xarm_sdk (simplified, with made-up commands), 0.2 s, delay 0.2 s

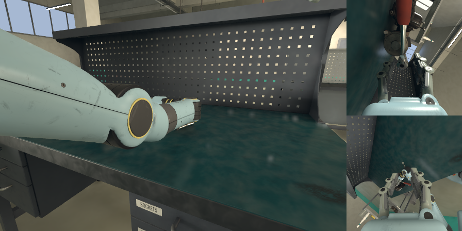R 700 -24 371, 28 40 -87, -69 -55 -47, 34. L 661 457 74, -8 100 -3, -34 0 94, 46. Head 26 16. Camera 166 41 214, 87 42 -27, 44 -90 0
right.set_servo_cartesian([700.1, -24.4, 370.6, -151.5, 7.0, -47.5])
right.set_gripper_position(277)
left.set_servo_cartesian([661.0, 457.2, 74.3, 91.7, 20.1, -175.0])
left.set_gripper_position(376)
head.move(25.8, 15.5)

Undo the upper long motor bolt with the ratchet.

right.set_servo_cartesian([700.1, -24.6, 370.4, -151.5, 7.0, -47.5])
left.set_servo_cartesian([661.8, 457.3, 73.7, 91.8, 20.1, -175.0])
left.set_gripper_position(261)
